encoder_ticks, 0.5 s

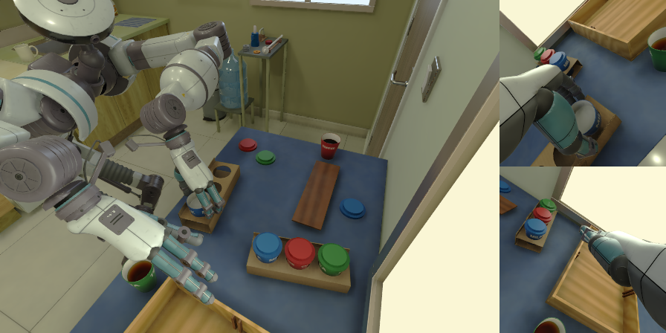R joints 54 139 -37 121 100 -29 43, 528 -623 169, 1 -1 -100, 90 -43 1, 35, tips 73 128 92, 37 177 120, 7 189 126. L joints 138 -6 -92 98 70 -72 69, 554 -391 76, -5 5 -100, -76 65 7, 82, tips 21 -7 153, 30 -110 155, 6 -109 154. Torso joints 285. Camera 725 -859 631, -4 74 -67, 100 3 -3
2667,3631,1626,3429,3187,1719,2539,35,73,128,92,37,177,120,7,189,126,3615,1980,999,3167,2847,1234,2836,82,21,-7,153,30,-110,155,6,-109,154,285

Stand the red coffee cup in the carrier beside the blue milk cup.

2670,3632,1627,3429,3191,1716,2536,35,72,128,91,37,177,120,7,189,126,3644,1997,1025,3155,2888,1223,2803,83,21,-7,153,30,-110,155,6,-109,154,283
